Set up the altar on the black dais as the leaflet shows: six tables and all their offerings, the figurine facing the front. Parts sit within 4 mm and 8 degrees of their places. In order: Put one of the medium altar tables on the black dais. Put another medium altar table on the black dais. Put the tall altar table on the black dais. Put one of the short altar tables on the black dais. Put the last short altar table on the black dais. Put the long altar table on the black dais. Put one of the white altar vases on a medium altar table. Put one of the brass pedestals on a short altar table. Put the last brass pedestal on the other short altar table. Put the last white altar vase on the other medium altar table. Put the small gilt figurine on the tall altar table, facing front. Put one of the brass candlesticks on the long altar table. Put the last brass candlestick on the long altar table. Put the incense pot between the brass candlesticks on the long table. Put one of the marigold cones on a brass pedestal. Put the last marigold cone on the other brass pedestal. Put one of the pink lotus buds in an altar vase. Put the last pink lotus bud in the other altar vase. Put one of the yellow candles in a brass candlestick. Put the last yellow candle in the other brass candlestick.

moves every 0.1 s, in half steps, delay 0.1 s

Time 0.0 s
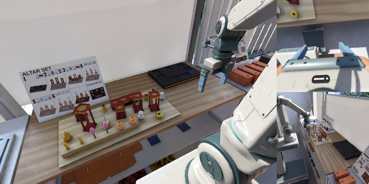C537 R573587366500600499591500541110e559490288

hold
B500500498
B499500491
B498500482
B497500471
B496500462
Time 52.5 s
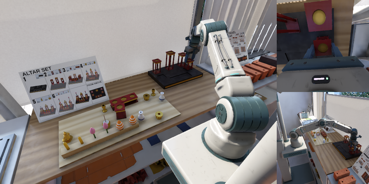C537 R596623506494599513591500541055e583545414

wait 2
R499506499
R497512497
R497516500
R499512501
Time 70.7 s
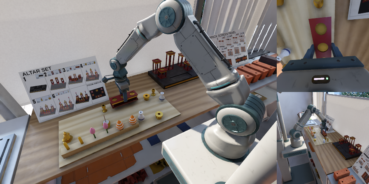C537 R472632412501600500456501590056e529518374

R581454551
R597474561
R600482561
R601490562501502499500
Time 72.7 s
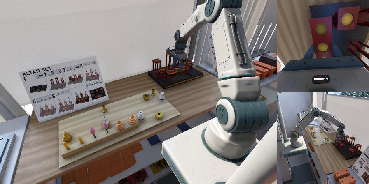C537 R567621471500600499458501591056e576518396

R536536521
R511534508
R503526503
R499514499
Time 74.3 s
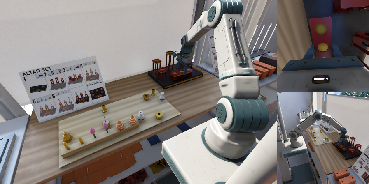C537 R575631476496600503458496591056e583524401

hold
R504502499
R506500497
R504500499496500499500
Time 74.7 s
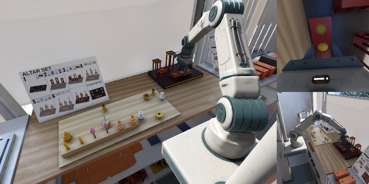C537 R575632476494600503458494591056e584524401

R501502501493500496500
R500506503493500493500
R497506503494500492500
R499506501499500493500
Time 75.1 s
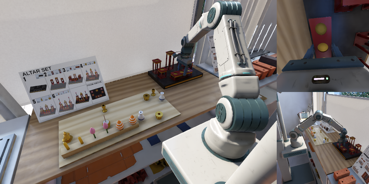C537 R575633476496600500459499591056e582526402

R497506500500500494500
R499504499503500497500
hold
hold
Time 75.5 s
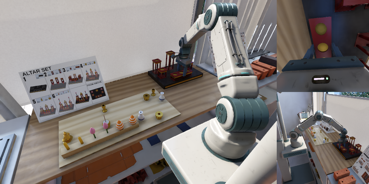C537 R575634476500600499459501591056e580526403

hold
hold
R500500500500500500514
hold
hold
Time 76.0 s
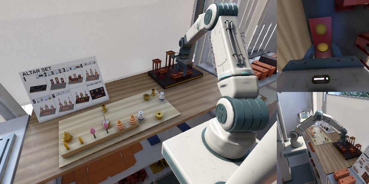C537 R575634476500600499459501591067e580526403

hold
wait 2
R500482500
R497464497
R491446486500502503500
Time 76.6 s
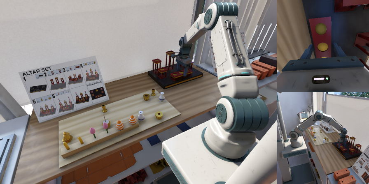C537 R575632476500600499459501591070e580526402

R481444468497508506500
R467456440493514513500
R451476413492520520497
R444492397492524523500
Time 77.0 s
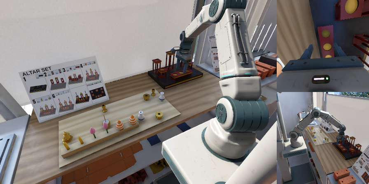C537 R570622468494600497465501594069e580518396

R441496395493526524500
R439500396493524524500
R441502397493524524500
R441502397496524524500
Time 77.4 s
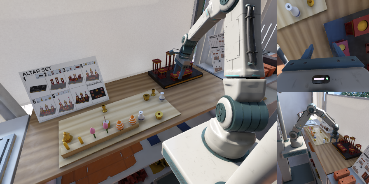C537 R558622446477597495482500598067e582508384

R439502399497526525497
R439502399499524524500
R442506405497524523500
R448510419499520521500
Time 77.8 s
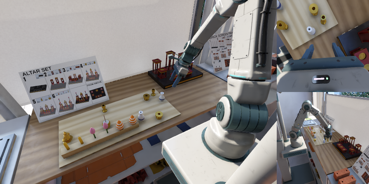C537 R546622426461592500499500600064e584501373

R455514437500516517500
R468518464
R479518485499502504500e499506513
R491512497499500501500
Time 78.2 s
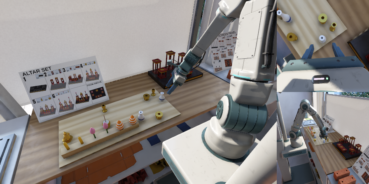C537 R538625415453588504509500600064e587499368

R497504500
hold
hold
hold
hold
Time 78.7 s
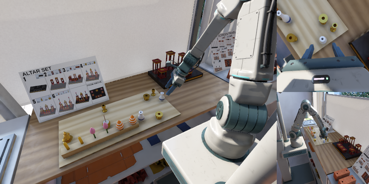C537 R537626415453588504509501600064e586500370

R493512501
R484524502501500501496
R476538502
R473544502500500503496
R473548502
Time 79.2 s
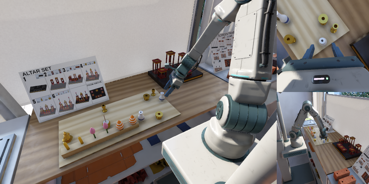C537 R534630415452588504509500600060e587503375

R476546505500500500496
R482534502
R486522500500500500496
hold
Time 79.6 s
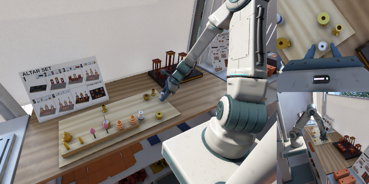C537 R529639415452588503508501600052e589510386

R499502501500500500496
hold
R500500500500500500496
hold
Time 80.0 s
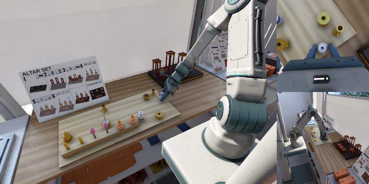C537 R529640416452588503508501600044e590512387

R500500500500500500496
hold
R500500500500500500496
hold
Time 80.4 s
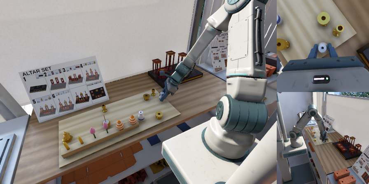C537 R529640416452588503508501600036e590512387

hold
hold
R500482500
R500462500
R500436500
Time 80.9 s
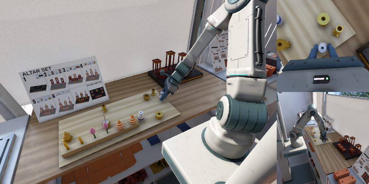C537 R529638416452588503509501600035e589511386

R504420507500504500500
R520420537500514500500
R535430567500524500500
R546446593500532500500
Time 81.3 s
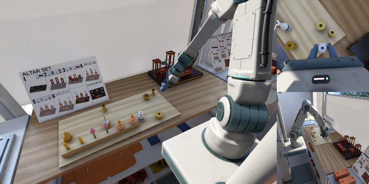C537 R531624420452588507515500599035e583501372

R551454600500536500500
R552460601500536500500
R554462603501538499500
R552464601501538499500
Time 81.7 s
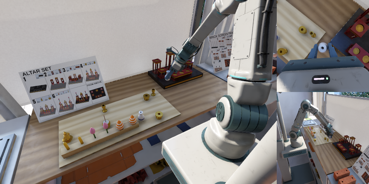C537 R541614440455588518538501592035e583500369

R554464600500538500500
R554464600500536500500
R555464601500536500500
R552464601501536499500
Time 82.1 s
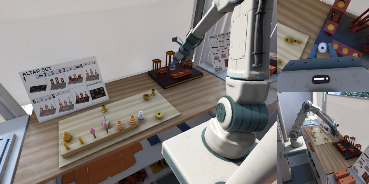C537 R552607461462588528561501579035e582502373

R554464603503538500500
R555466601503538500500
R556468600500538500500
R555470601500538500500
